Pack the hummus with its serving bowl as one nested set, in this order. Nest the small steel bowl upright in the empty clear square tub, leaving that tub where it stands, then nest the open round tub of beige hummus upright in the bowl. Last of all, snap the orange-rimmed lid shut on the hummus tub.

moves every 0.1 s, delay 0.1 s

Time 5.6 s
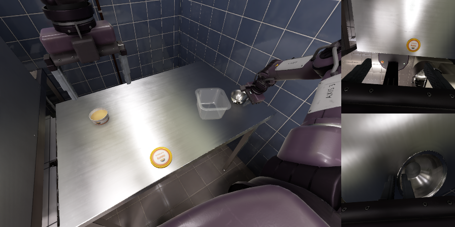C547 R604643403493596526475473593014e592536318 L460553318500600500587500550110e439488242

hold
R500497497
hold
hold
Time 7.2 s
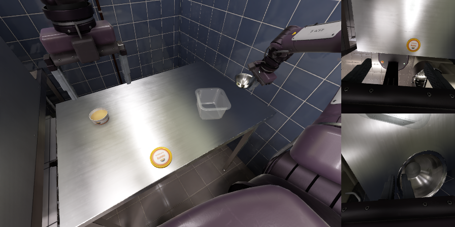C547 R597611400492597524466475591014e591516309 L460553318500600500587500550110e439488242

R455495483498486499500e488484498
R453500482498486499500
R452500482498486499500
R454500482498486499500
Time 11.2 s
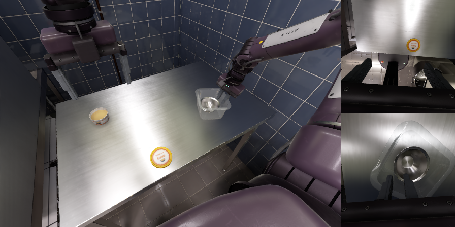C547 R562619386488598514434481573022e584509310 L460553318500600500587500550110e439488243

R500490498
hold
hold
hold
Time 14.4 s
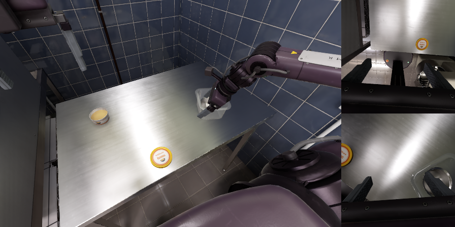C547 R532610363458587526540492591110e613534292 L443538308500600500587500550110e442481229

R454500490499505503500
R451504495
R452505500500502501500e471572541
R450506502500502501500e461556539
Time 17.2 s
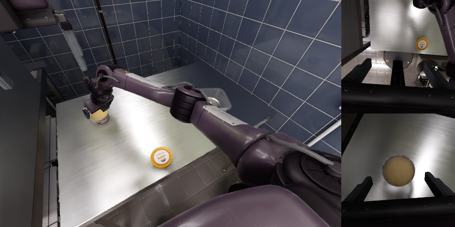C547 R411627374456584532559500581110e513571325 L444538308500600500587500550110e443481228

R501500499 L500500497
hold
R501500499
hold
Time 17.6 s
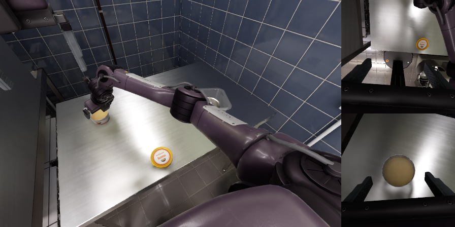C547 R411627374455584532559500581110e513571325 L444538308500600500587500550110e443481228

hold
R497508502
R492517505500501500500
R490521506
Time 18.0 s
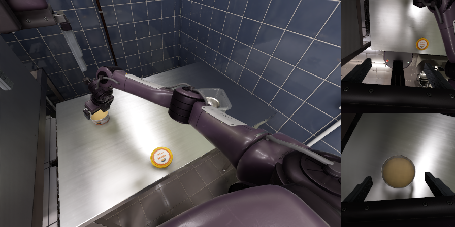C547 R409632375456584532559500581110e510571323 L444538308500600500587500550110e443481228

R489519506500500500500
R491516506
R493512505
R497508502e472490477
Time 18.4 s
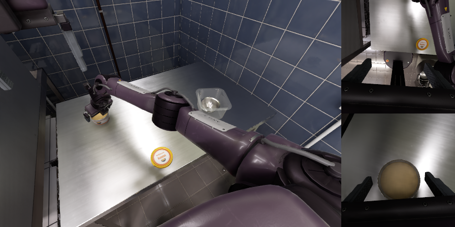C547 R405640379456584532559500581110e496568313 L444538308500600500587500550110e443481228

R501505498e489498490
R504504498e498502497
Re500502499
hold
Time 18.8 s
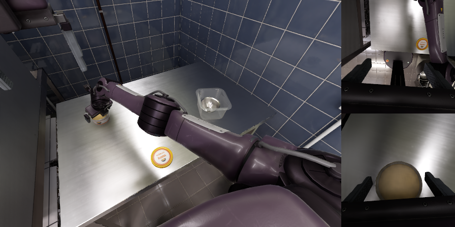C547 R404642379456584532559500581110e494567310 L444538308500600500587500550110e443481228

R503497497500500500474
hold
R503498496
hold
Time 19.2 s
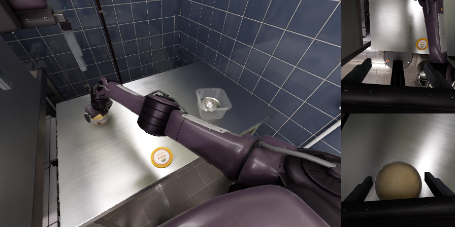C547 R404642380456584532559500581094e494567310 L444537308500600500587500550110e444481228

hold
hold
hold
R503498497500500500493
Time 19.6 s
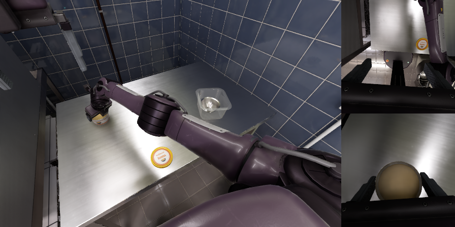C547 R404642379456584532559500581090e494567310 L444537308500600500587500550110e443481228

hold
hold
hold
hold
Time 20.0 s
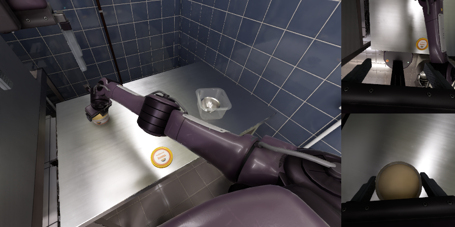C547 R404642380456584532559500581090e494567310 L444537308500600500587500550110e443481228

hold
hold
R505485497e514506512
R509472497e527508523
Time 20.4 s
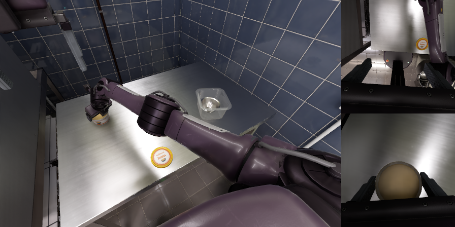C547 R404641379456584532559500581090e494567310 L444538308500600500587500550110e444481228

R521468499e537508528
R533470500e542507528 L503499498
R540470502
R543471503500500500500
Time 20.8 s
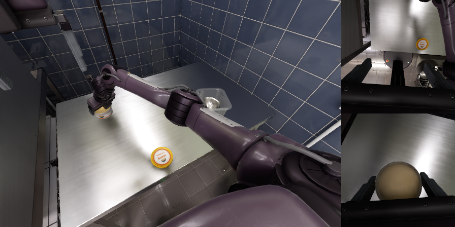C547 R416627380456584532559500581090e515573325 L444537308500600500587500550110e443481228

R545472504
R546472504
R548475504
R549479504
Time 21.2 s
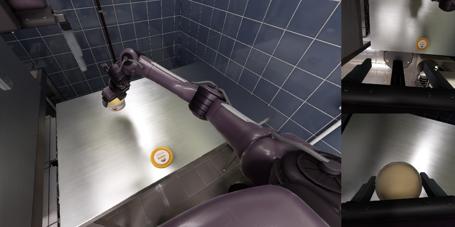C547 R436616382456584532559500581090e533574331 L444537308500600500587500550110e443481228

R551483505
R552488505e541499503
R552492505e545490503
R552495505e548487500
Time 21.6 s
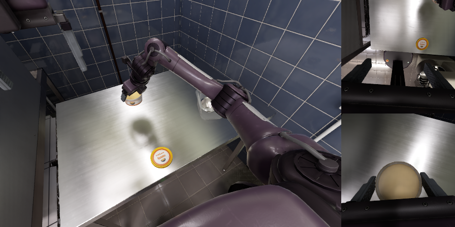C547 R458611385456584532559500581090e552573332 L444537308500600500587500550110e443481228

R553497505e548487496
R553499504e546490492
R552499504
R551499504
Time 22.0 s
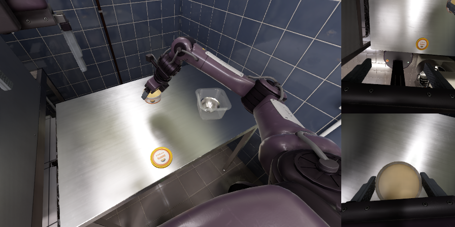C547 R481611388456584532559500581090e573569329 L443538308500600500587500550110e442481228

R551499505
R552499505
R551499504
R551499504
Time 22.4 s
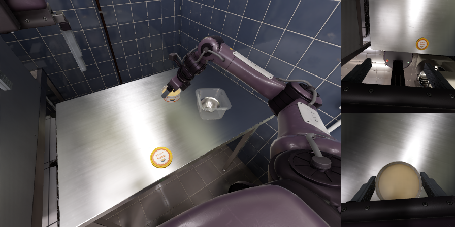C547 R504611391456584532559500581090e589566321 L443538308500600500587500550110e442481228

R551499504
R552499504
R551499504
R551499504
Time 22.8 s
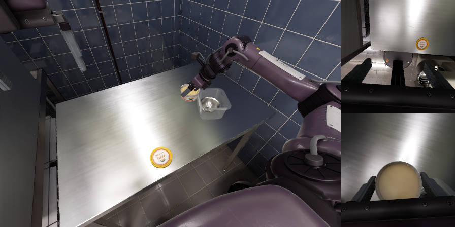C547 R526611393456584532559500581090e601560312 L443538308500600500587500550110e442481228

R551499504
R550499504
R542499503
R530499502
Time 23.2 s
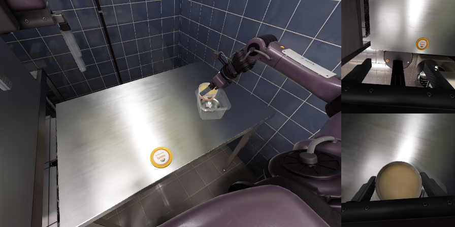C547 R548612396456584532559500581090e607554305 L443538308500600500587500550110e442481228

R517498500
R506498499
hold
hold
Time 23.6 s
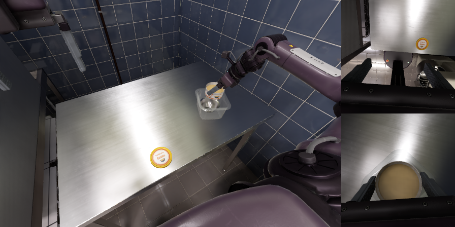C547 R552612397456584532559500581090e608553304 L443538308500600500587500550110e442481228

hold
hold
hold
R500498497
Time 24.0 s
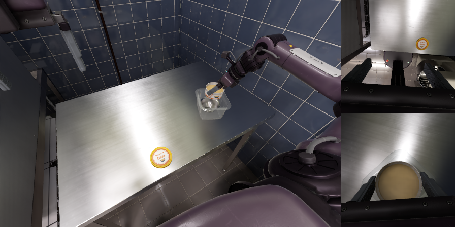C547 R552612397456584532559500581090e608553304 L443538308500600500587500550110e442481228

hold
hold
R499501498
R498512500
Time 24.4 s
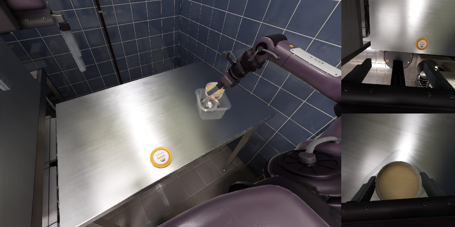C547 R552612397456584532559500581090e608553304 L443538308500600500587500550110e442481228

R496525502
R497533501
R499534499
R500528498
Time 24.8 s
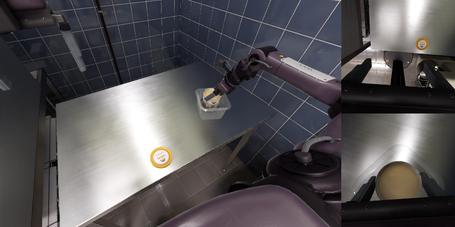C547 R551626397456584532559500581090e607556305 L443538308500600500587500550110e442481228

R500520498
R500511497
R500506497
hold
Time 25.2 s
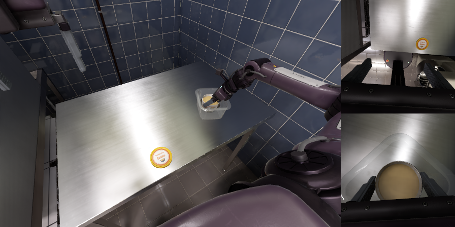C547 R551633397456584532559500581090e607558305 L443538308500600500587500550110e442481228

hold
hold
R499499499500500500510
R499499499500500500509
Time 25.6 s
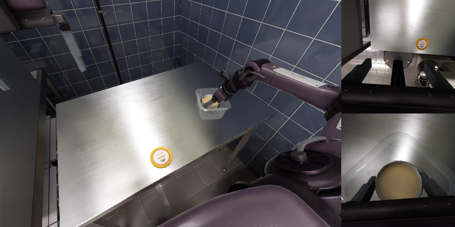C547 R551633398456584532559500581090e607558306 L443538308500600500587500550110e442481228

R500499498
hold
hold
hold
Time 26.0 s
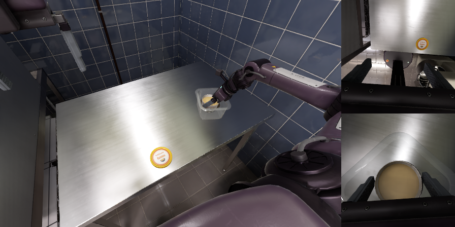C547 R551633398456584532559500581099e607558306 L443538308500600500587500550110e442481228

R500494498
R500485498
R501475497
R504469495
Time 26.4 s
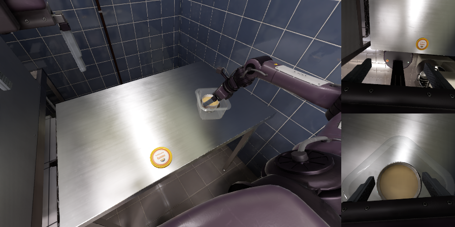C547 R551627397456584532559500581099e607556305 L443538308500600500587500550110e442481228

R508464492
R510461490
R510465491
R507474493
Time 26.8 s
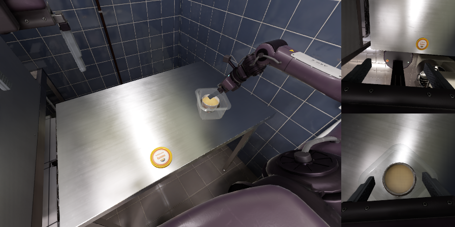C547 R555612395456584532559500581099e610550301 L443538308500600500587500550110e442481228

R503485496
hold
R500499498
hold
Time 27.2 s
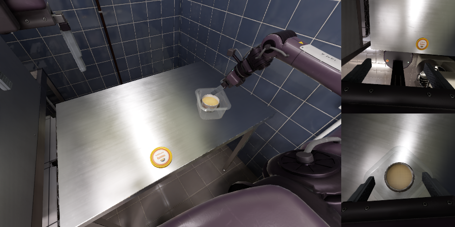C547 R556608394456584532559500581099e610550300 L443538308500600500587500550110e442481228

hold
R491499489500499500511
R482499478500498499500
R474499469499497498500
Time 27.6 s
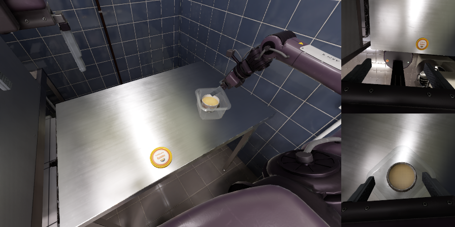C547 R553608389456584531558500582099e611547298 L443538308500600500587500550110e442481228

R469499463499496497500
R467501461499496497500
R466503461498495498500
R467506462498495498500
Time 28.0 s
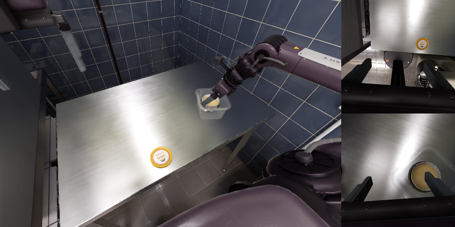C547 R539609373458587527553499585110e613544295 L443538308500600500587500550110e442481229

R467508462499496498500
R467511461499496498500
R468513462498495498500
R468515463498496498500
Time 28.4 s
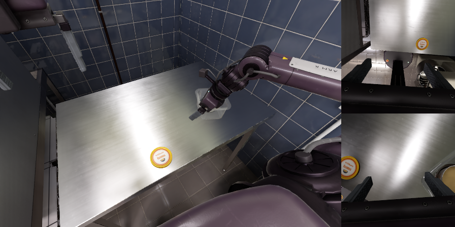C547 R524614357459589522547499588110e612546298 L443538308500600500587500550110e442481229

R469517463499496497500
R469519464499496497500
R470520464499496498500
R470520464498496498500e482526522
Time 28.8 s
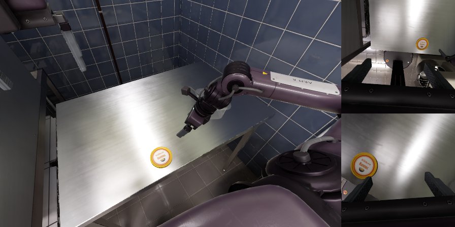C547 R511623341462590518542499591110e607556305 L443538308500600500587500550110e442481229

R470520464498496498500e477529523
R470519465499496498500e474532522
R472519467499496498500e471530520
R478514474499497498500e475524516
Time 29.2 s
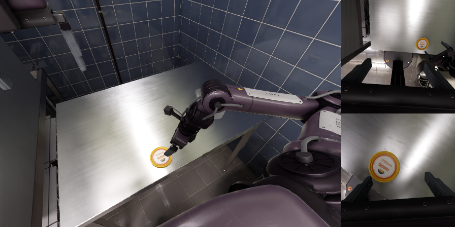C547 R498632327464592514536500593110e597569315 L443537308500600500587500550110e442481229

R485509482
R493504490500499499500
hold
hold
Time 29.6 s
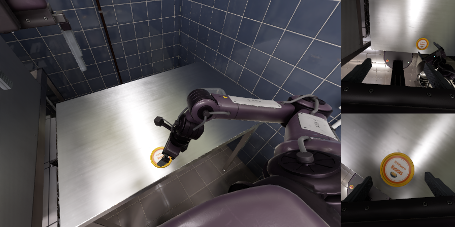C547 R495634322465593513534500594110e592573317 L443537308500600500587500550110e443481229

hold
hold
hold
R499500499
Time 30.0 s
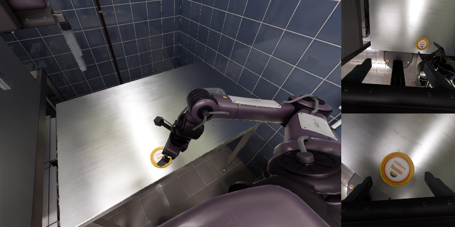C547 R495634322465593513534500594110e592573317 L443537308500600500587500550110e443481229

R499500499
hold
hold
R496508499
